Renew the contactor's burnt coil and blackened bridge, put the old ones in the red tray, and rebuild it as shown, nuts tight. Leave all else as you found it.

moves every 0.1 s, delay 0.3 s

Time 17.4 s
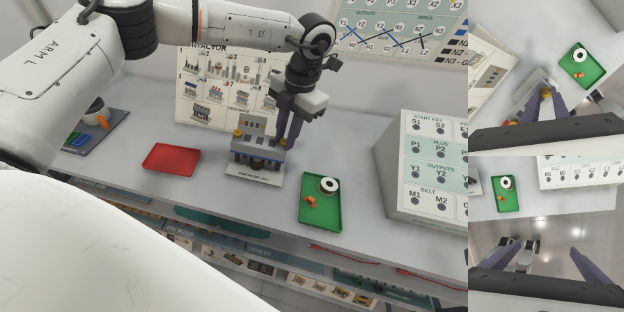C550 R591577261500600500588500452128e625521195 L532605349500600500581500441027e460525332 E529549

L500500500501443500500
L500500500500444500500e503491497
L500500500500444500500
L500500500500444500500
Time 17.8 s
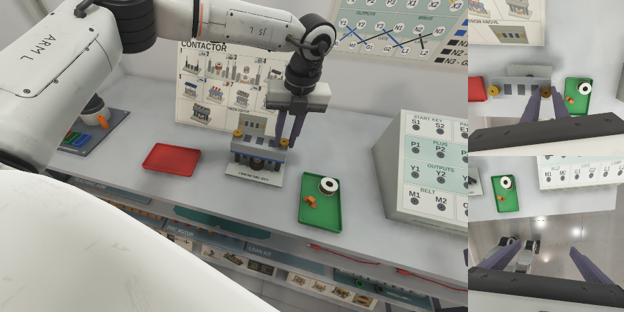C550 R591577261500600500588500452128e624521195 L532605349500600500599500512027e461522331 E529549

L500500500500444500500
L500500500500446499510
L500500500500456499500
L500500500500469500500
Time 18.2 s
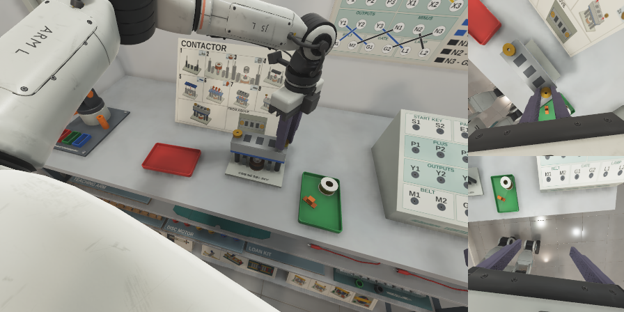C550 R591577261500600500588500452128e624521195 L532605349500600500548500588027e462519330 E529549

L500500500500484500500
L500500500500495500500
hold
L500500500
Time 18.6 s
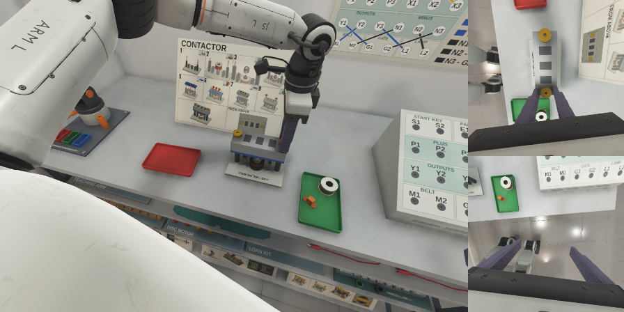C550 R591577261500600500588500452128e624521195 L532605349500600500510500599037e462517329 E529549

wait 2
L500500500500520500500
L500500500500540500500
L500500501500550500500
L500500501500554500500e498503501
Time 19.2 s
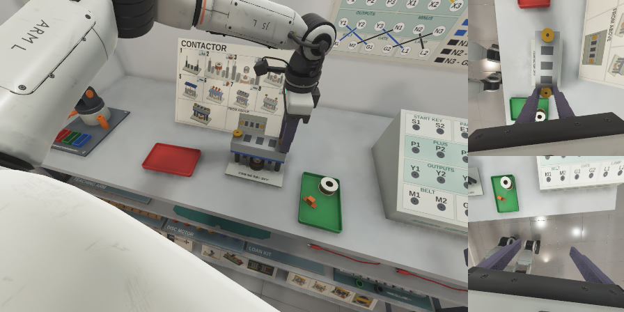C550 R591577261500600500588500452128e624521195 L532605349500600500522500597037e462517329 E529549

L500500500500556500500
L500500500501556500500
L500500500501556500500
L500500500500556500500
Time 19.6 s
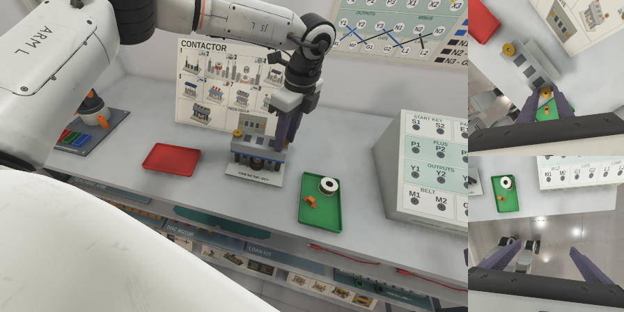C550 R591577261500600500588500452128e624521195 L532605350500600500591500542037e462520330 E529549

L500500500500556500500
L500500500500556500500
L500500500500556500500
L500500500500556500500
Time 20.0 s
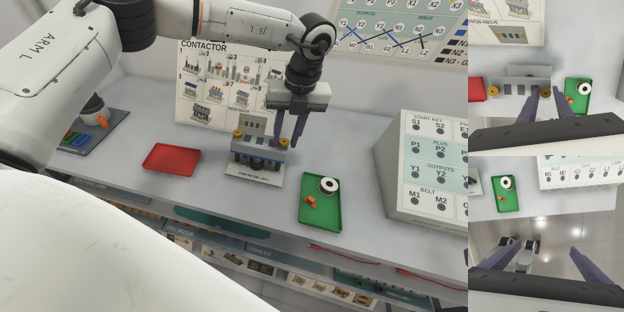C550 R591577261500600500588500452128e624521195 L532605350500600500595500470037e460523331 E529549

L500501500500557500500
L500500500500557500500
L500500500500556500500e500500500
L500500500500556500500
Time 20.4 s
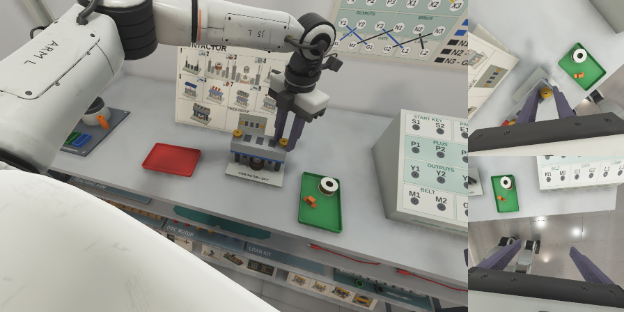C550 R591577261500600500588500452128e624521195 L532605350500600500539500408037e460526332 E529549

L500500500501556500500
L500501500501556500500
L500500500500556501500
L500499500500556501500
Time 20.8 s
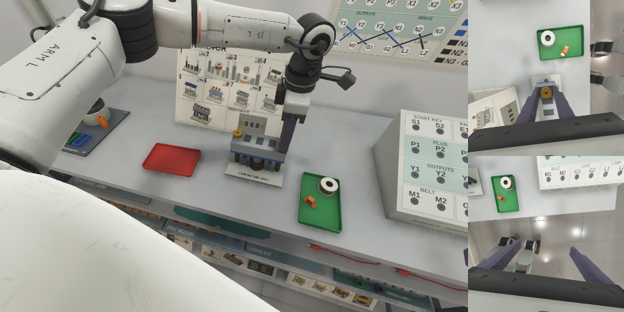C550 R591577261500600500588500452128e624521195 L532605349500600501447501415037e459527332 E529549

L500500499500557500500
L500500500500557500500
L500500501500556501500
L500500500500556501500
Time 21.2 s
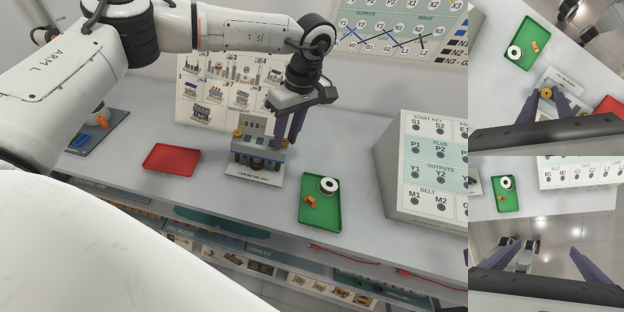C550 R591577261500600500588500452128e624521195 L532605349500600500401500485037e459530333 E529549

L500501500500556500500e499500500
L500500500500554500463
L500499500500544500500
L500500500500531500500
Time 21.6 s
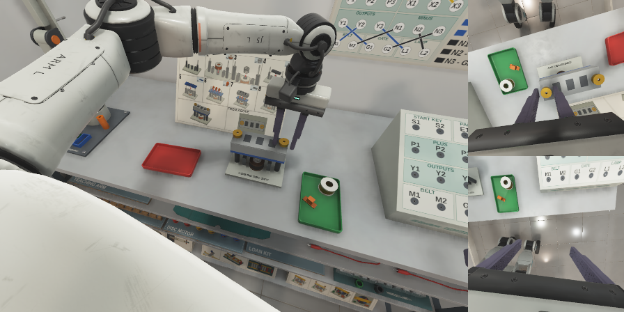C550 R591577261500600500588500452128e624521195 L532605350500600500417500556037e459531333 E529549

L500500500500516500500
L500500500
hold
hold
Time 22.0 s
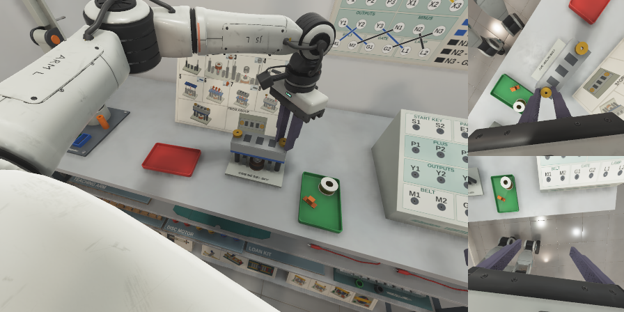C550 R591577261500600500588500452128e624521195 L532605350500600500454500589027e459531333 E529549

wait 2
L500500500500480500500
L500500500500460500500
L500500500500450500500
L500500500500446500500
L500500500500445500500
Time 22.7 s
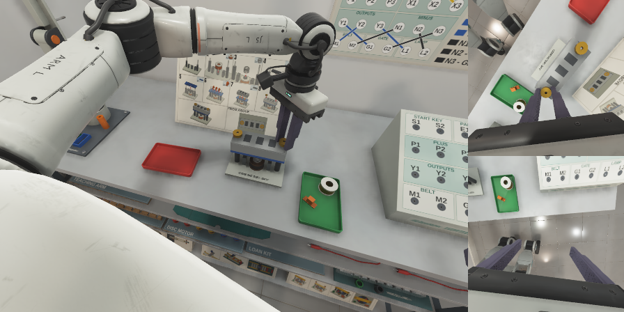C550 R591577261500600500588500452128e624521195 L532605350500600500436500577027e459531333 E529549

L500500500500444500500e501494499
L500500500500443500500
L500500500500444500500
L501500500500444500500
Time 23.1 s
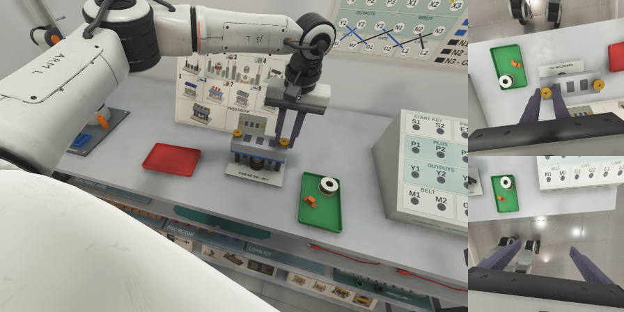C550 R591577261500600500588500452128e624521195 L532605350500600500400500507027e459530333 E529549

L501500500500443500500
L501500500500443499500e501493499
L501500500500444499500
L501500500500444500500
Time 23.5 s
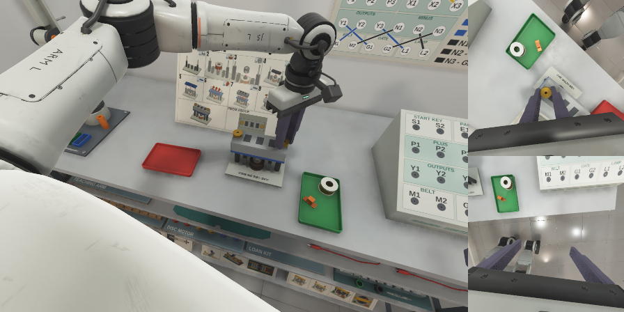C550 R591577261500600500588500452128e625521195 L532605350500600500430500429027e460528333 E529549

L501500500500444500500
L501500500500444499500
L501500500500443499500
L501500500500443500500
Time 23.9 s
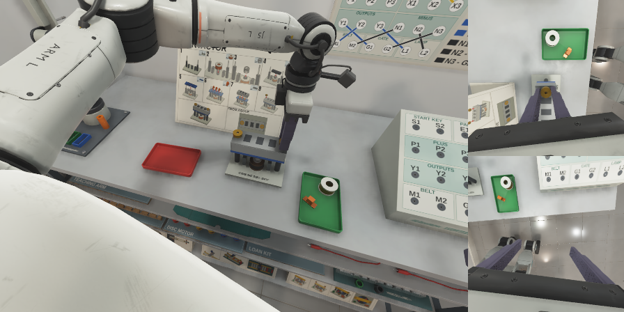C550 R591577261500600500588500452128e625521195 L532605350499600500508500400027e460526332 E529549

L501500500500444500500e502493498
L501500500500444499500
L501500500501444500500
L501500501500444500500
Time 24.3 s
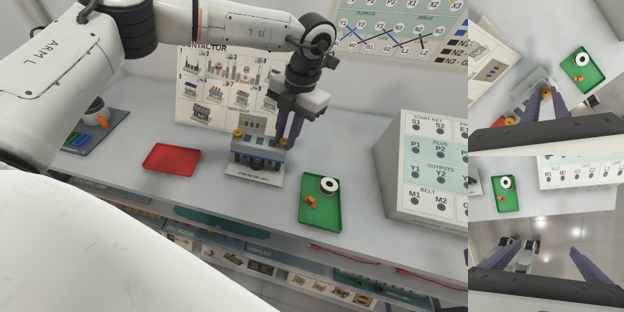C550 R591577261500600500588500452128e624521195 L532605349500600500586500450027e460524332 E529549

L501500501500443499500
L500500501500443500500e502491497
L500500500500444500500
L500500500501444500500
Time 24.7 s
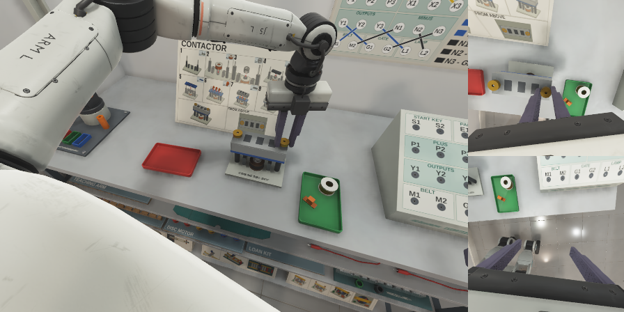C550 R591577261500600500588500452128e624521195 L532605349500600500595500533027e461522331 E529549

L500500500500446500510
L500500500500456500500
L500500500501469500500
L500500500500484500500
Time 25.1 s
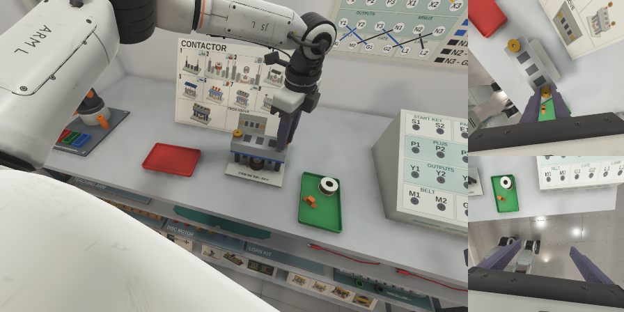C550 R591577261500600500588500452128e624521195 L532604349500600500539500592027e462518330 E529549

hold
hold
hold
hold
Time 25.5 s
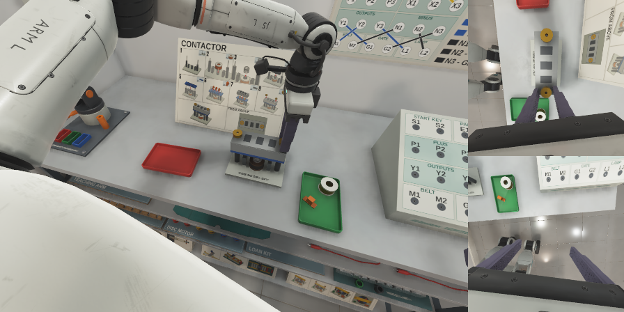C550 R591577261500600500588500452128e624521195 L532604349500600500510500599037e463517329 E529549

L500500500500519500500
L500500500500539500500
L500500500500550500500
L499501501501554500500
L500500501501556500500
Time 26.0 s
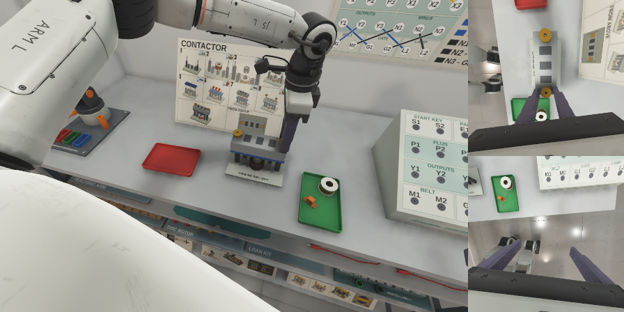C550 R591577261500600500588500452128e624521195 L532604349500600500538500592037e462518330 E529549

L500500499500556500500e499505502
L500500500500556500500
L500500500500557500500
L500500500500557500500
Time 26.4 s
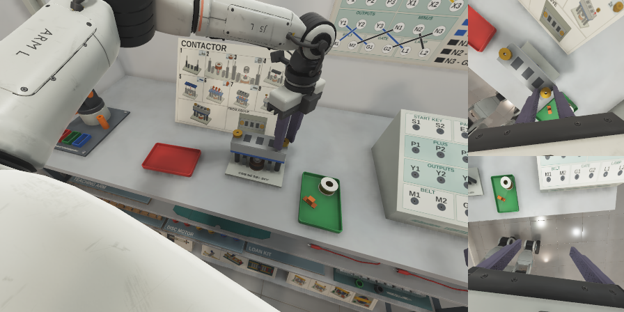C550 R591577261500600500588500452128e624521195 L532604350500600500590500543037e461521331 E529549

L500500500500556500500
L500500501500556500500
L500501500500556500500e500504501
L500500500500556500500
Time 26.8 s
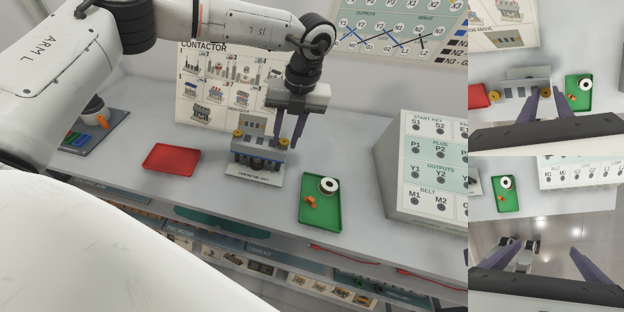C550 R591577261500600500588500452128e624521195 L532604349500600500591500459037e460524332 E529549

L500500500501556500500
L500500500500556500500
L500500500500556500500
L500500500500556500500
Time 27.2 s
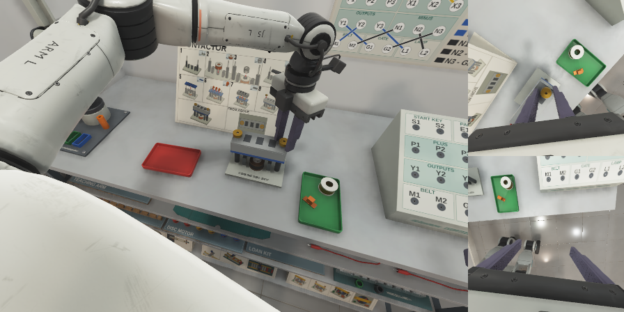C550 R591577261500600500588500452128e624521195 L532605350500600500519500402037e459526332 E529549

L500500500500557500500
L500500500500557501500e501502500
L500500500500556501500
L500500500500556500500
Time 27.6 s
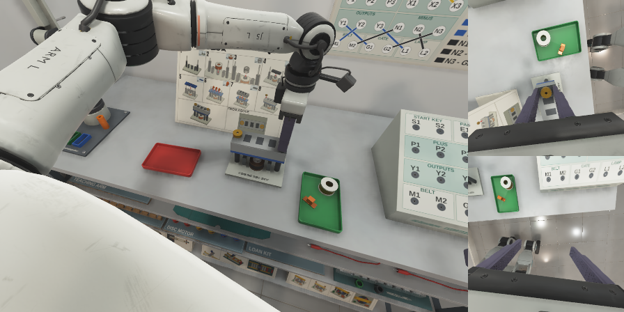C550 R591577261500600500588500452128e624521195 L532604350500600500447500415037e459529333 E529549

L500501500500556500500
L500500500500556500500
L500500500500556500500
L500500500500556500500e501501500
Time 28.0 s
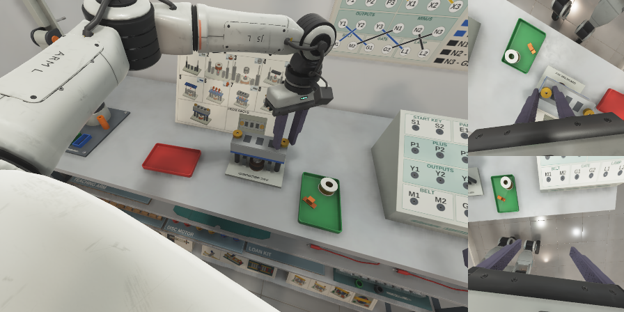C550 R591577261500600500588500452128e624521195 L532605350500600500401500485037e459531333 E529549

L500500500501554500463
L500500500501544500500
L500500500500531501500
L500500500500516501500
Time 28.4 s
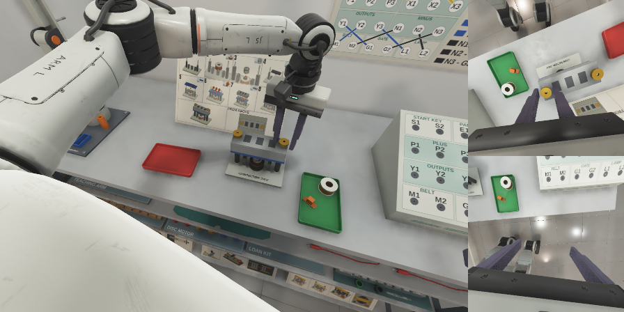C550 R591577261500600500588500452128e624521195 L532605350500600500423500564037e459531333 E529549

L500500500500505500500
hold
hold
hold
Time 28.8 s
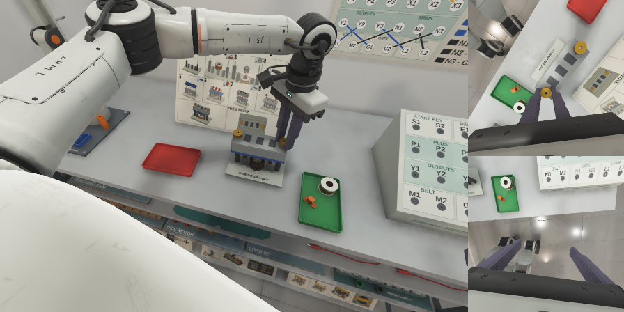C550 R591577261500600500588500452128e624521195 L532605349500600500453500589027e459532333 E529549

hold
L500500500500480500500
L500500500500460500500
L500500500500450500500
L500500500500446499500e500495500
L500500500500444499500
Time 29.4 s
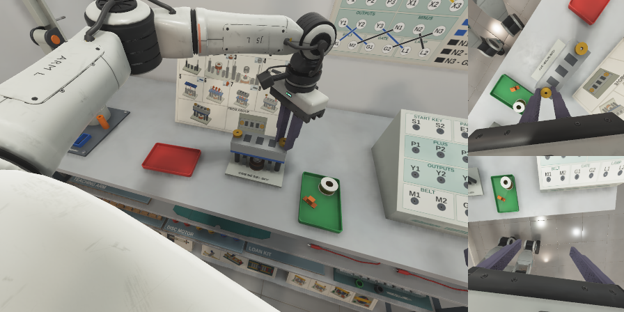C550 R591577261500600500588500452128e624521195 L532605350500600500436500577027e459532333 E529549

L500500500500444500500
L500500500500444500500
L500500500500444499500
L500500500500444499500e499493499
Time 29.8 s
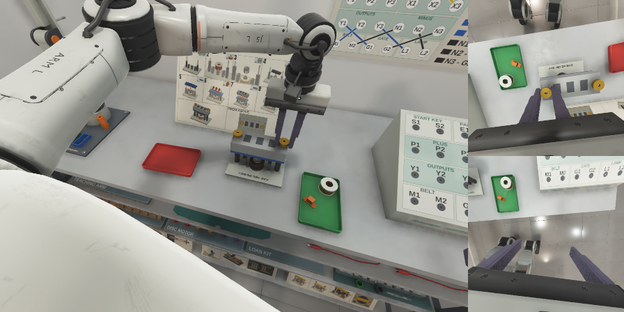C550 R591577261500600500588500452128e624521195 L532605350500600500400500495027e459530333 E529549

L500500500500444500500
L500500500500443500500
L500500500500443499500
L500500500500444500500
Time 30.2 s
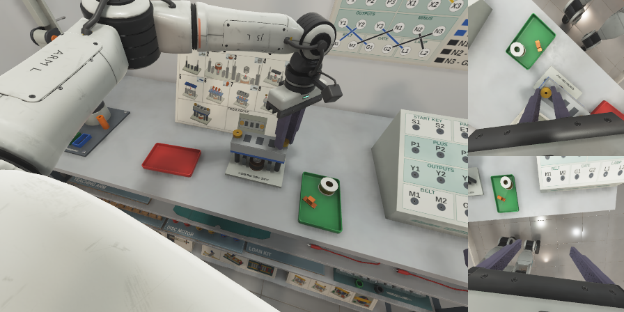C550 R591576261500600500588500452128e624521195 L532604350500600500438500422027e460528332 E529549

L500500500500444500500
L500500500501444500500
L500500500500444500500e501491498
L500500500500444500500
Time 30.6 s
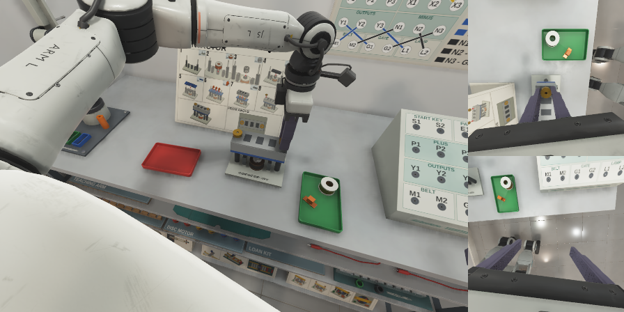C550 R591576261500600500588500452128e624521195 L532604350500600500519500402027e460526332 E529549

L500500500500444500500
L500500500500443500500
L500500500500443500500
L500500500500444500500
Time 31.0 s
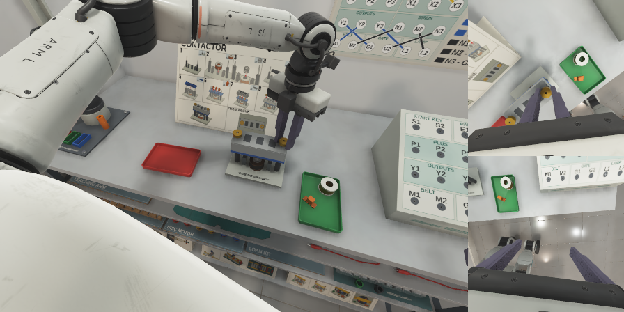C550 R591577261500600500588500452128e624521195 L532604350500600500586500449027e460523331 E529549

L500500500500444500500
L500500500500444500500
L500500500500444500500
L500500500500443500500e504489496
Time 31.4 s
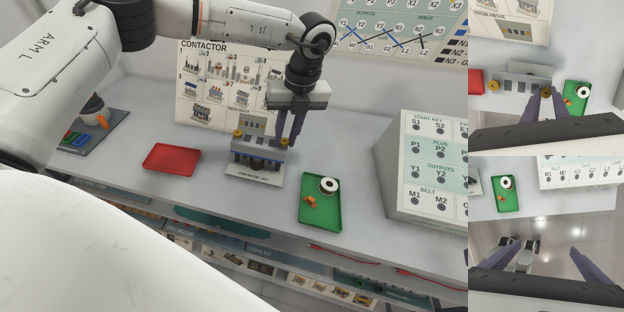C550 R591577261500600500588500452128e624521195 L532604350500600500598500522027e461521331 E529549

L500500500500445500510
L500500500500456500500
L500500500500470500500
L500500500500484500500
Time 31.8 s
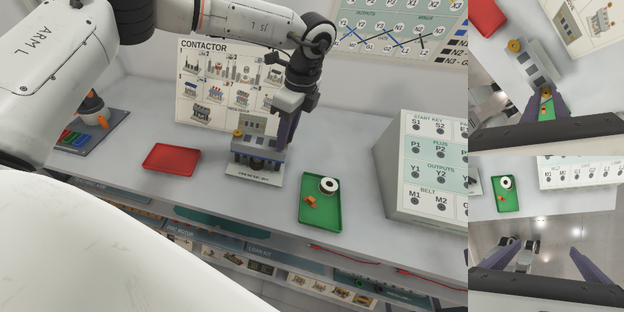C550 R591577261500600500588500452128e624521195 L532604350500600500547500588027e462517329 E529549

hold
hold
hold
hold
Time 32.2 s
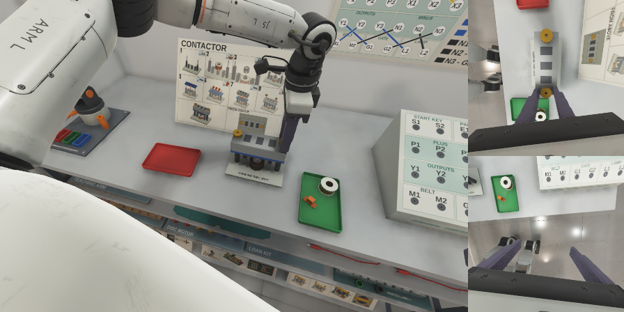C550 R591577261500600500588500452128e624521195 L532604349500600500510500599037e463516329 E529549

L500500500500520500500
L500500500500540500500
L500500500500550500500
L500500500500554500500
L500500500500556500500
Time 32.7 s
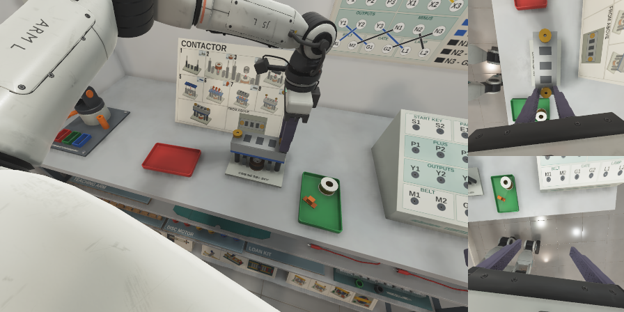C550 R591577261500600500588500452128e624521195 L532604349500600500539500592037e462518330 E529549

L500500500500557500500
L500500500500557500500
L500500500500556500500
L500500500501556500500
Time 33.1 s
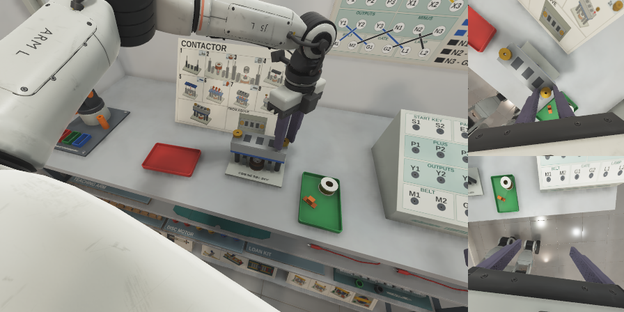C550 R591577261500600500588500452128e624521195 L532604349500600500595500532037e461521331 E529549

L500500500500557500500
L500500500500557500500e499503501
L500501501500557500500
L500500501500557500500
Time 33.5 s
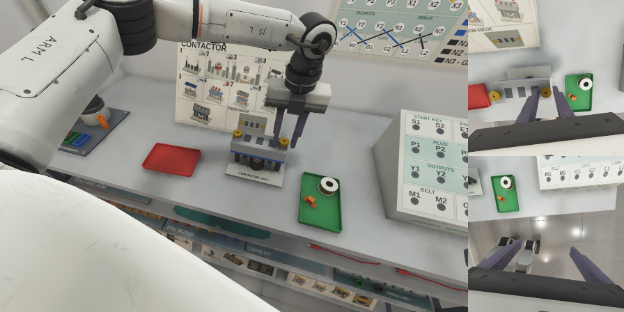C550 R591577261500600500588500452128e624521195 L532604349500600500586500449037e460524332 E529549

L500500500500557500500
L500500500500556500500
L500500500500556500500
L500500500500557500500
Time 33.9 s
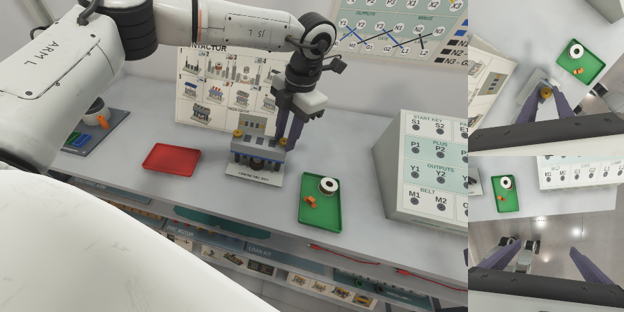C550 R591577261500600500588500452128e624521195 L532604350500600500517500401037e459527332 E529549

L500500500500557500500e501500500
L500500499500557501500
L500500500500555500463
L500500500500544500500
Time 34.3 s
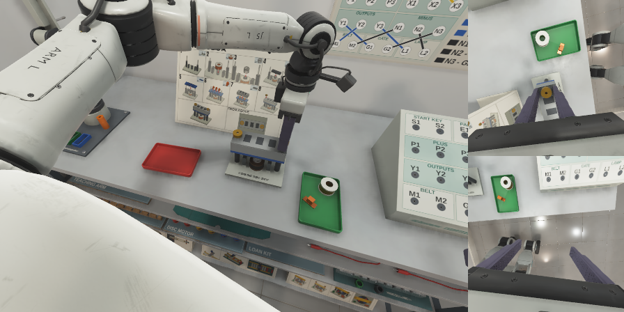C550 R591577261500600500588500452128e624521195 L532604350500600500436500423037e459528332 E529549

L500500500500530500500
L500500500500516500500
hold
hold
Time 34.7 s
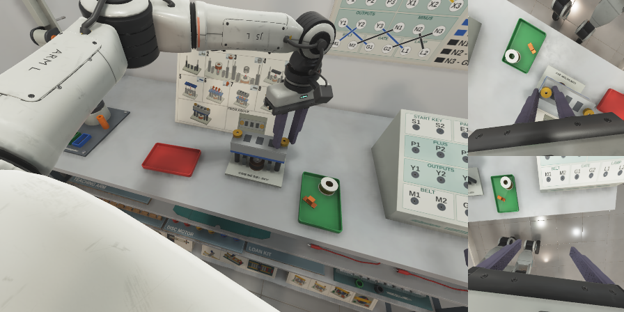C550 R591577261500600500588500452128e624521195 L532604349500600500402500479031e459529333 E529549

hold
hold
L500500500500480500500
L500500500500460500500
L500500500500450500500
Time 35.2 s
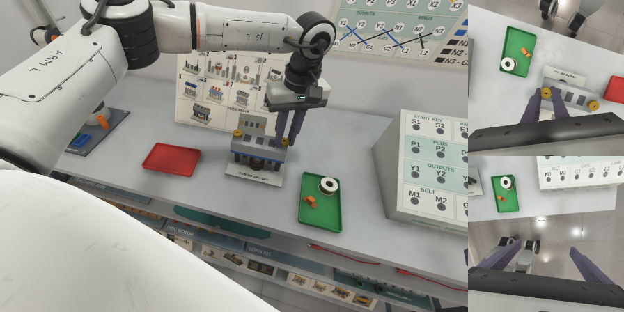C550 R591577261500600500588500452128e624521195 L532604350500600500401500484025e459530333 E529549

L500500500500446500500
L500500500500444500500
L500500500500444500500e502494499
L500500500500444500500
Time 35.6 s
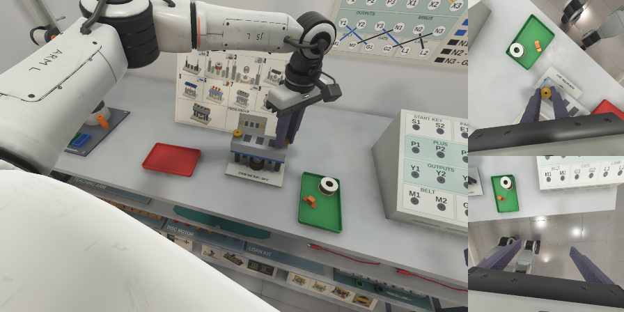C550 R591577261500600500588500452128e624521195 L532604350500600500436500423025e459529333 E529549

L500500500500444500500
L500500500500444500500
L500500500500444500500e501493498
L500500500500443500500
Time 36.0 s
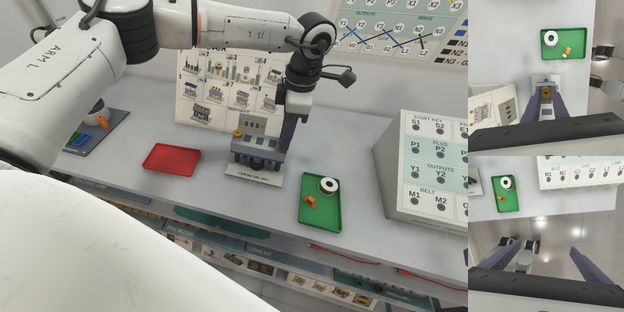C550 R591577261500600500588500452128e624521195 L532604350500600500505500400025e460527332 E529549

L500500500500443500500
L500500500500444500500
L500500500500444500500
L500500500500444500500
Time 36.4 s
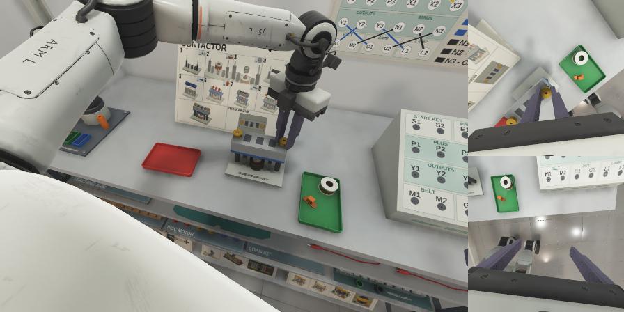C550 R591576261500600500588500452128e624521195 L532604350500600500579500438025e460524332 E529549

L500500500500444500500e502490497
L500500500500443500500
L500500500500443500500
L500500500500444500500
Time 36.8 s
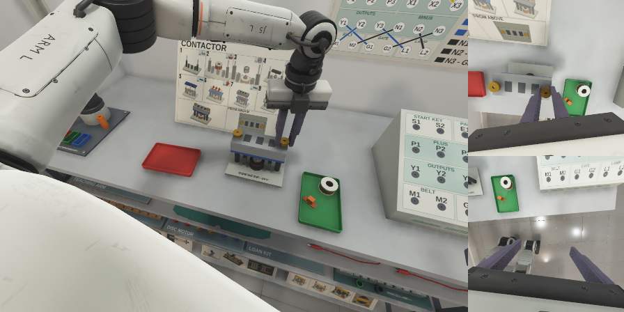C550 R591576261500600500588500452128e624521195 L532604350500600500596500529025e461521331 E529549

L500500500500446500500
L500498500500456500500
L500497500500470500500
L500498500500484500500
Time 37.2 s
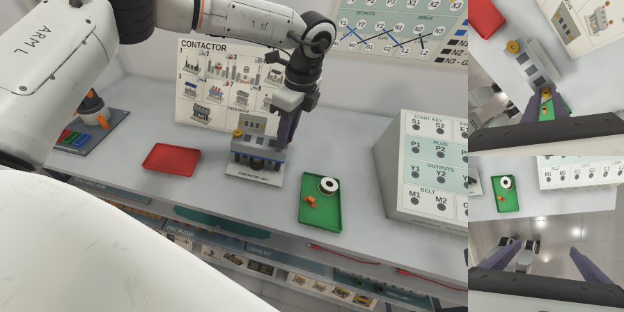C550 R591577261500600500588500452128e624521195 L532604350500600500550500587025e462518330 E529549

hold
hold
L500490501
L498482503500503500500
